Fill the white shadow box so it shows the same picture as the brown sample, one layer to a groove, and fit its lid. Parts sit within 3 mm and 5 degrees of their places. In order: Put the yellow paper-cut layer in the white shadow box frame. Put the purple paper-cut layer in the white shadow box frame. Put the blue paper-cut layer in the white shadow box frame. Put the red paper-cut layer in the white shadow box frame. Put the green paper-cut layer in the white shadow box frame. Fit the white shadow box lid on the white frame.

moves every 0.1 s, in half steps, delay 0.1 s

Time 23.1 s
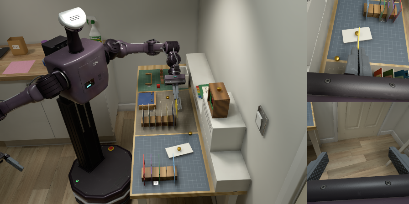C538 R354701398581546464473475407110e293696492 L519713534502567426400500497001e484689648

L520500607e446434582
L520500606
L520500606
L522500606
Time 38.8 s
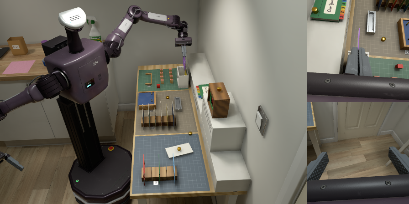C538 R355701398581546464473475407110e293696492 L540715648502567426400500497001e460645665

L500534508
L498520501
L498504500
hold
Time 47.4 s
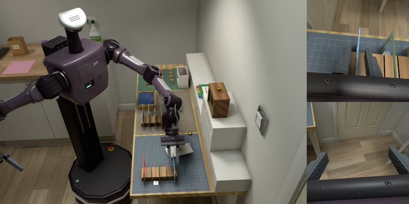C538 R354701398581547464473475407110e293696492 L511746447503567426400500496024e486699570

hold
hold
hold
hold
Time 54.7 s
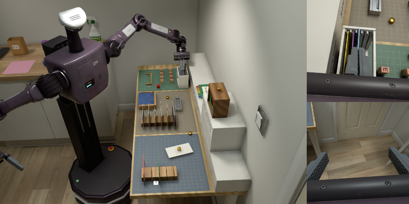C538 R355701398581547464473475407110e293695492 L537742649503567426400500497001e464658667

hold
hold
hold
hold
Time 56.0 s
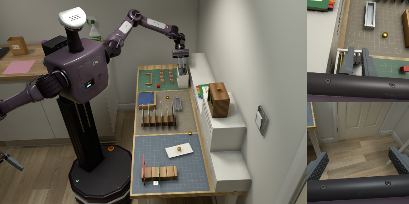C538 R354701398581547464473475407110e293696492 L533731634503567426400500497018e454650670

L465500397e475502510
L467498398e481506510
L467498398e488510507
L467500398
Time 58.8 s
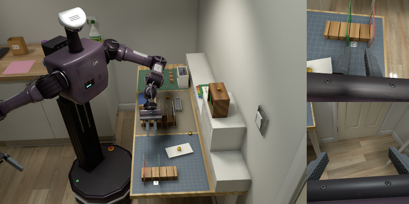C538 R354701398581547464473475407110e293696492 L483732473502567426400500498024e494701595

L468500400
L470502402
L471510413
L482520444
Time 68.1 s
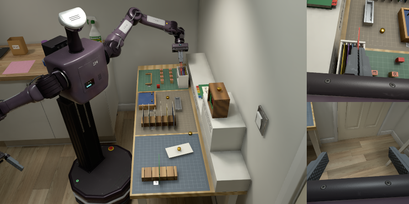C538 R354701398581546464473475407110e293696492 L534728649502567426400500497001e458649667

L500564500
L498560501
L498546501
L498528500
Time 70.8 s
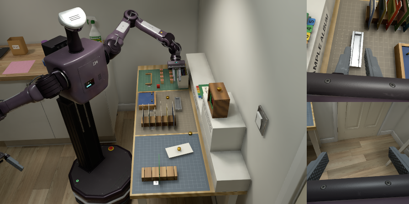C538 R354701398581547464473475407110e293696492 L523731594502567426400500497024e453654671

L479500398
L479500398
L477500398
L477498398
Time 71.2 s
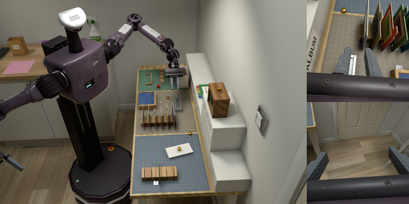C538 R354701398581547464473475407110e293696492 L519732571502567426400500497024e461662669

L479498398
L478498400
L477498400
L477498398500502498500
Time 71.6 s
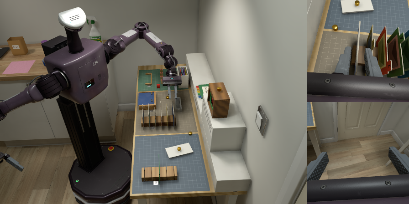C538 R355701398581547464473475407110e293696492 L514732549502567426400500497024e473676662

L477500396e559568432
L477500398500500500500e555560423
L479498398
L478498400
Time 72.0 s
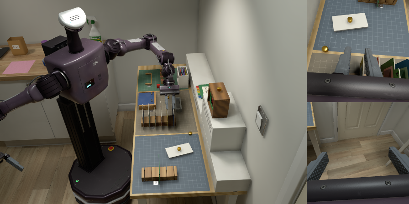C538 R355701398581547464473475407110e293695492 L509732525502567426400500498024e485690645

L477500400
L477500398
L479498398
L478498400
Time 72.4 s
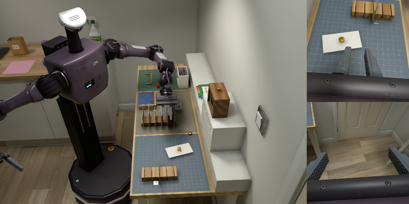C538 R354701398581547464473475407110e293696492 L505732502502567426400500498024e493698623

L478498400
L478498400
L477498400
L478498400
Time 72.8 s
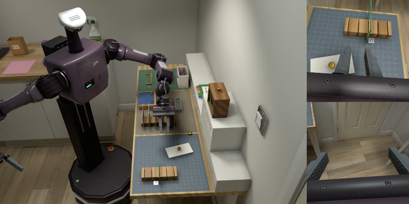C538 R354701398581547464473475407110e293696492 L500732479502567426400500498024e495700601

L478498400
L478500402
L480504405
L483510414
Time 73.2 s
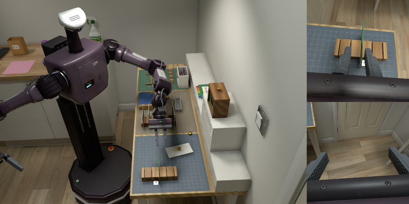C538 R354701398581547464473475407110e293696492 L495733457502567426400500498024e491698580

L488520446
L495528478
L500520498
hold
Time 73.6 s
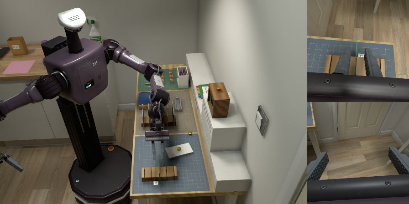C538 R354701398581547464473475407110e293696493 L493738446502567426400500498024e488698572

hold
hold
hold
hold
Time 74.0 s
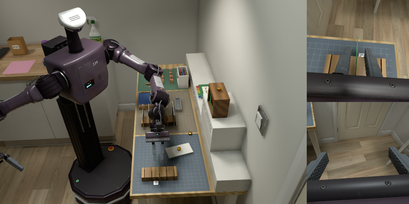C538 R354701398581546464473475407110e293696492 L493738446502567426400500497024e488698573

L501498504
L503498507
hold
hold
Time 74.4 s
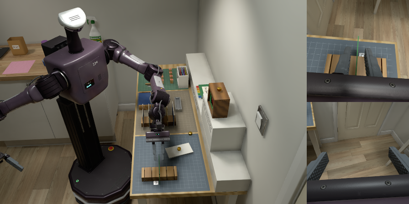C538 R354701398581547464473475407110e293696492 L493738446502567426400500497024e488698573

hold
L498514501500502500500
L497530503500504500500
L499534504
L501528502498500500476
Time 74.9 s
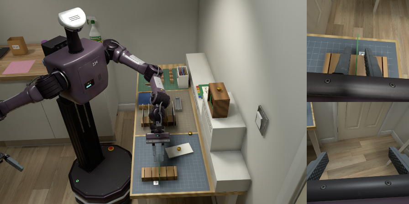C538 R354701398581547464473475407110e293696492 L493742446501567426400500499024e487700573

L499520504
L499508504500500500500
hold
hold
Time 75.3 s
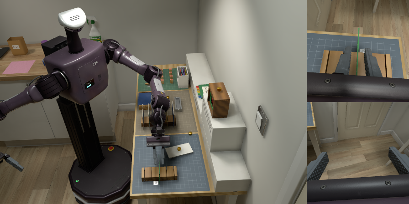C538 R354701398581547464473475407110e293696492 L493746446501567426400500499009e487701573

hold
hold
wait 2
L500480502
L500460502
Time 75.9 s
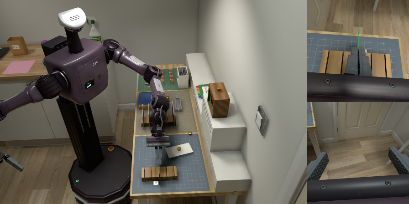C538 R354701398581547464473475407110e293696492 L493746446501567426400500499001e487701573

L501440502
L501428504
L499410504
L498400508
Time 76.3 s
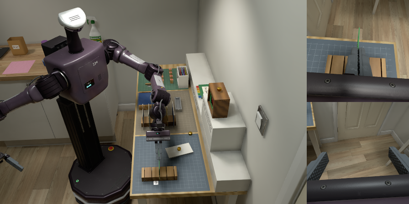C538 R354701398581546464473475407110e293696492 L493732446501567426400500499001e489694572

L502402525
L507416549
L514448577
L518478597e523516575
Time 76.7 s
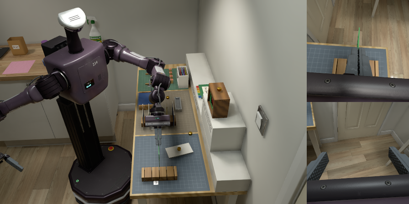C538 R354701398581546464473475407110e293696492 L494713453501567426400500499001e494688579

L520496606e519524585
L520500606e514520588
L518500605
L516502605
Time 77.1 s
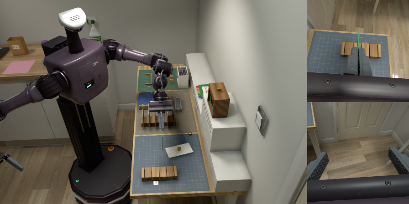C538 R354701398581546464473475407110e293696492 L499711476501567426400500499001e497692599

L518502607
L520502607
L520500607
L518500605500500500500
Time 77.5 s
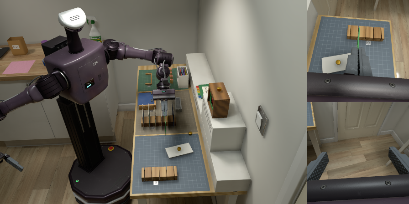C538 R354701398581546464473475407110e293696492 L503711499501567426400500499001e495693621

L518500605
L518500605
L519500603
L519500603
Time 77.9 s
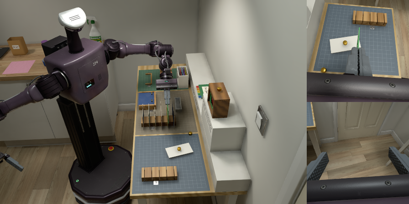C538 R354701398581546464473475407110e293696492 L507711521502567426400501499001e487688643

L518500605
L518500605
L518500605
L520500606500498500500
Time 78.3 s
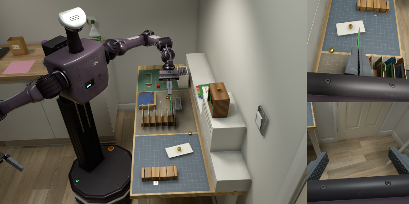C538 R354701398581546464473475407110e293696492 L511711544501567426400501499001e472674663

L519498603
L519500603
L520500606e433444523
L520500606
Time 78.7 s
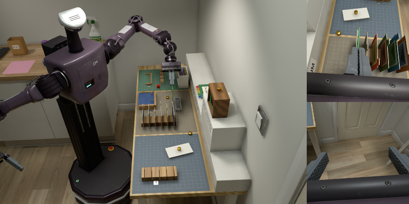C538 R354701398581546464473475407110e293696492 L516711566502567426400501498001e455656671

L521500604
L518500605
L518500605
L519500603
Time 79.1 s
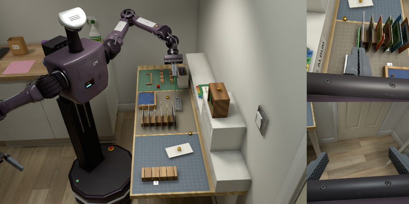C538 R354701398581546464473475407110e293696492 L520711589502567426400501498001e445648672

L519500603
L519500603
L519500603
L518500605
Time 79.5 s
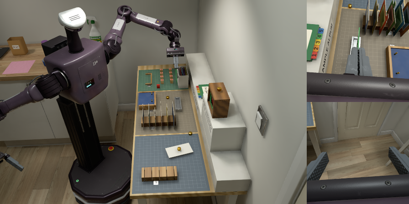C538 R354701398581546464473475407110e293696492 L524711612502567426400501498001e443643671

L517500603
L519500601500498500500
L519500601
L516504596
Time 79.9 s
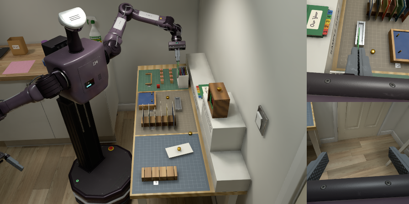C538 R354701398581546464473475407110e293696492 L528711635503567425400500497001e447640668

L513518575
L509532549
L503536523
L500534508
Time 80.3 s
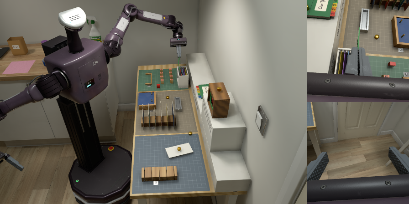C538 R355701398581546464473475407110e293696492 L531716649502567425400500497001e453643667

L500520502
L498504500
hold
hold
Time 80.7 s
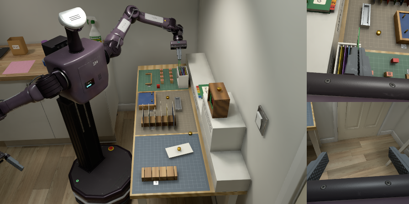C538 R355701398581547464473475407110e293696492 L531720650503567425400500497001e453644668

hold
hold
L498500500
L497500497
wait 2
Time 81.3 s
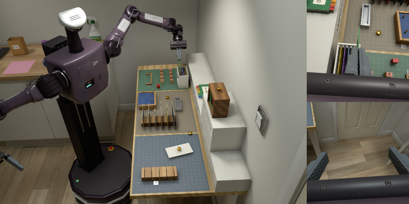C538 R355701398581547464473475407110e293696492 L531720649502567426400500497001e453644668

hold
L500506502
L499514504
L500518502
L500522500
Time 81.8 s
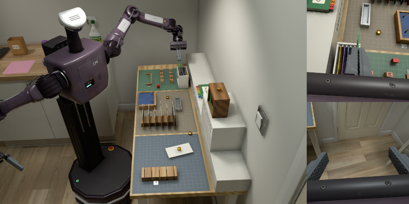C538 R354701398581546464473475407110e293696492 L531722650503567426400500497001e454645668

L498532500
L498544500
L498556500
L498562501
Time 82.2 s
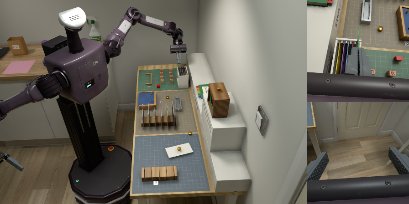C538 R354701398581546464473475407110e293696492 L531730649502567425400500497001e456650669

L498552501
L498536500
L498520500
L498510500502500500512
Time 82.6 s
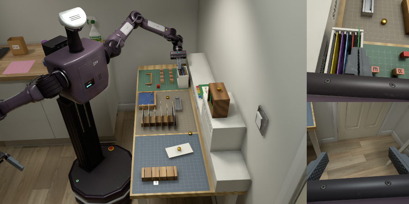C538 R355701398581547464473475407110e293696492 L531741649502567425400500497001e458655669

hold
hold
hold
hold
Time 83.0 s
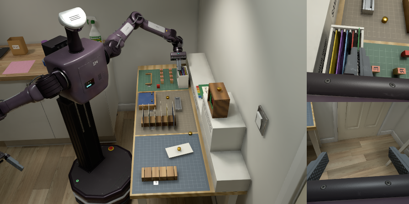C538 R355701398581547464473475407110e293696492 L531741649502567426400500497013e459655669

hold
hold
hold
L498478500
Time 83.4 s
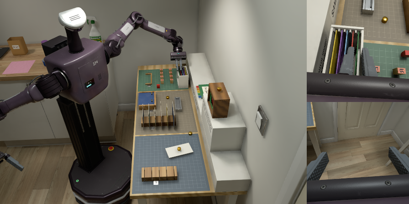C538 R355701398581547464473475407110e293696492 L531741649502567426400500497013e459655669

L499458494500498500500
L495452468498494500500e469480509
L493456435498488500537e453488518
L492472412500484500500
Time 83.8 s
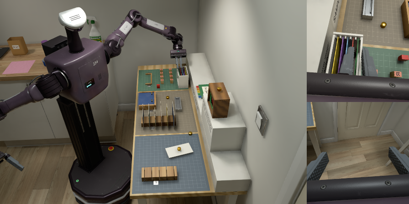C538 R355701398581547464473475407110e293695492 L531734644505567426400500494013e452651671

L490490403500482500500
L491498399498482500500
L493500400498482500500
L494500398498482500500
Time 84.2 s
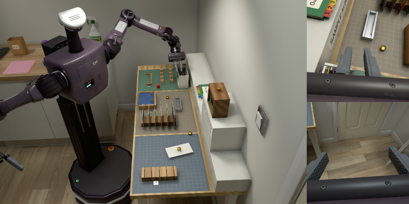C538 R354701398581546464473475407110e293695492 L529731623515567427402500480035e444653674

L494500398499482498500
L493500400499480498500
L491500399498480500500e508522502
L491500399498482500500e518526500
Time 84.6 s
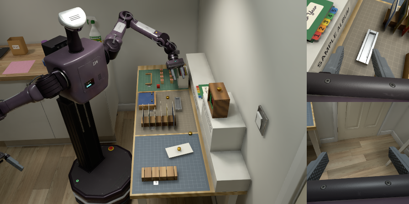C538 R354701398581547464473475407110e293696492 L528732600526566429406501466050e443656675

L493500402500482500500e530526497
L493500402500482500500
L493500402498482500500
L493500400499480498500
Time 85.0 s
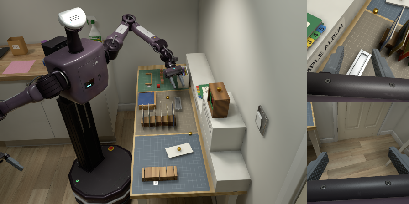C538 R354701398581546464473475407110e293696492 L526732578535565433411500454050e452662674

L491502401500480498500
L491500401500482500500
L493500402498482500500
L492500404499480498500
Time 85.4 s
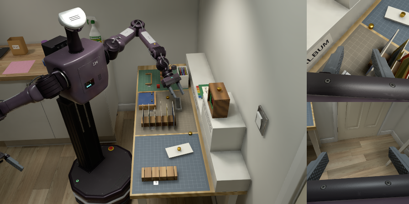C538 R354701398581547464473475407110e293696492 L525732555545565438419500441050e469672665

L492500404499480498500
L493500402498482500500e582548404
L493500402500482500500e579544391
L492498404500480498500
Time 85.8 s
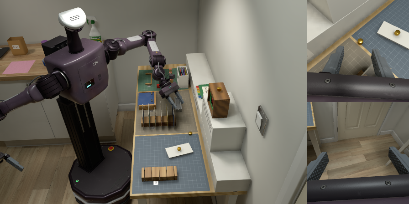C538 R354701398581547464473475407110e293695492 L523733533554564445428500430050e487684645

L488500403499480498500
L489500401498482500500
L490504403500482500500
L492516405500482500500
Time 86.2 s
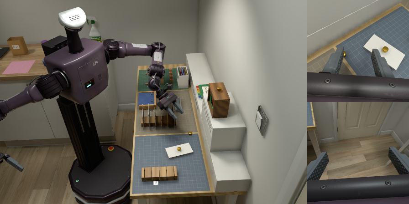C538 R354701398581547464473475407110e293695492 L522733511561564453439500421050e496692616

L490530411498484500500
L490546428498488500500
L493558445498492500500
L495570462500496500500
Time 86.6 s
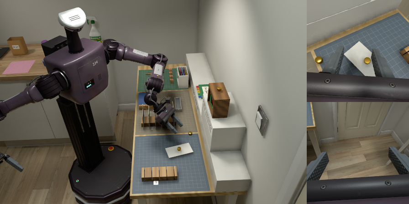C538 R354701397581547464473475407110e293696492 L520741493566563460448500414050e495697596

L496574472500498500500
L496562481498498500500
L496544489
L499522498
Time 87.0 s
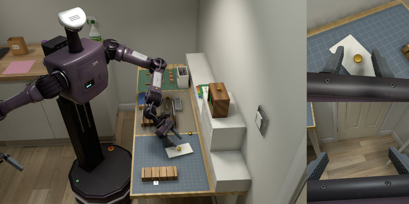C538 R354701398581547464473475407110e293696492 L519756487568563462451500413050e494699590

hold
hold
L500498502
L500500500
